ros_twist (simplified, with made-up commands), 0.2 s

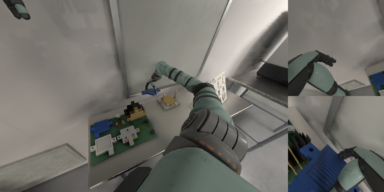R 421 -520 224, -30 24 -92, 94 -10 -33, 81, tips 12 -17 100, 18 95 101, 4 95 103. L 423 -76 688, 0 0 -100, -100 0 0, 81, tips 13 10 103, 18 -89 104, 3 -90 105. Base. Head -46 41. Camera 52 -64 691, 52 -54 -66, -72 -70 0

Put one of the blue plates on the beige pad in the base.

right_twist: {linear: {x: -0.079, y: -0.227, z: -0.013}, angular: {x: -0.14, y: -0.35, z: -0.23}}
right_gripper: {position: 0.081}
right_thumb: {thumb_x: 0.000, thumb_y: 0.000, thumb_z: 0.000}
right_index: {index_x: 0.000, index_y: 0.000, index_z: 0.000}
right_middle: {middle_x: 0.000, middle_y: 0.000, middle_z: 0.000}
left_twist: {linear: {x: 0.000, y: 0.000, z: 0.000}, angular: {x: 0.00, y: 0.00, z: 0.00}}
left_gripper: {position: 0.081}
left_thumb: {thumb_x: 0.000, thumb_y: 0.000, thumb_z: 0.000}
left_index: {index_x: 0.000, index_y: 0.000, index_z: 0.000}
left_middle: {middle_x: 0.000, middle_y: 0.000, middle_z: 0.000}
cmd_vel: {linear: {x: 0.000, y: 0.000}, angular: {z: 0.00}}
head: {pan: 0.00, tilt: 0.00}
